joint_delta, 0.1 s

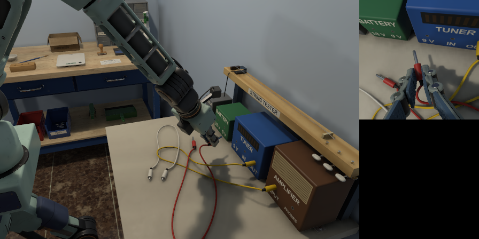R joints 23 30 14 114 -123 -17 -90, 602 -10 902, 50 26 -83, 44 -90 -2, 13. Torso joints 322. Camera 302 -615 1390, 26 81 -53, 95 -31 1

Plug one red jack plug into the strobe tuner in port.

R516485523536565574510487
